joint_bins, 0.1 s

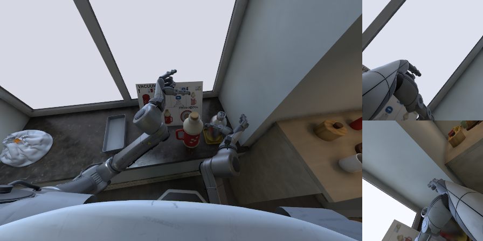R joints -22 -5 -28 126 -63 -42 136, 493 -173 297, 92 35 -16, 34 -93 -10, 104, tips 6 -39 115, 25 142 112, 7 143 112, -12 143 109. L joints 15 22 -42 124 -35 -46 128, 587 30 421, 58 -80 -13, -80 -54 -25, 74, tips 9 10 133, 17 -112 134, 6 -47 80, -11 -43 71. Torso joints 657. Base. Head 3 54. Camera 125 4 771, 58 3 -81, 5 -100 0

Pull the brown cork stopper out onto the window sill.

127 127 128 127 126 129 130 255 128 128 128 128 127 129 128 128 128 128 128 128 129 130 127 129 130 128 127 177 128 127 129 127 130 128 128 128 128 128 128 128 128 128 128 128 128 128
